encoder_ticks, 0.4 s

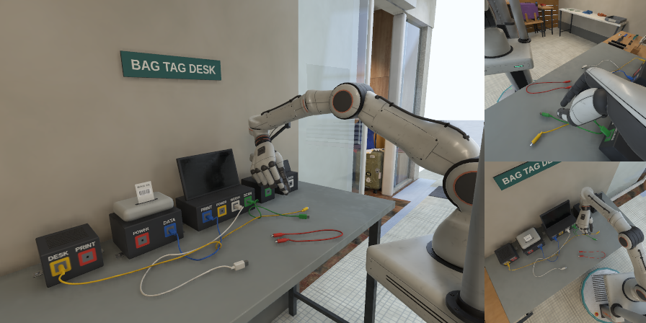R joints -24 53 54 -103 -144 129, 529 253 963, -24 -40 -89, -80 60 -5, 0, tips 22 52 177, 23 80 178, 9 62 105, -14 57 94, -31 56 85. Torso joints 499. Base. Camera -337 626 1268, 95 -23 -20, -25 -97 -5
1774,2646,2665,870,410,3511,0,22,52,177,23,80,178,9,62,105,-14,57,94,-31,56,85,499,0,0,2048

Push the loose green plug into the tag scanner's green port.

1776,2646,2677,852,432,3491,0,22,52,177,22,80,178,9,62,106,-14,57,94,-30,56,85,499,0,0,2048
